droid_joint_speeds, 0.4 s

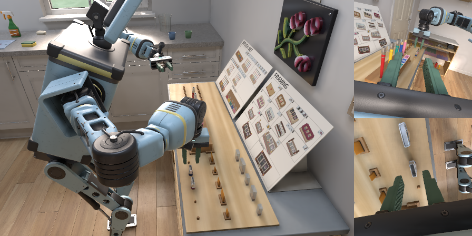R joints 130 68 -107 124 -87 84 -35, 410 -316 933, -1 1 -100, -100 1 1, 33. L joints 74 93 -68 136 14 34 -120, 356 195 1066, 25 -97 4, -97 -25 1, 36. Torso joints 410. Base. Camera 317 -989 1559, 6 83 -55, 100 -9 -2

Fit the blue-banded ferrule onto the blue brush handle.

[0.03, -0.01, -0.15, 0.00, -0.05, -0.11, 0.00, 0.70, 0.01, 0.00, 0.01, 0.00, 0.00, 0.00, 0.01, 0.68, -0.002, 0.000, 0.000, 0.000]
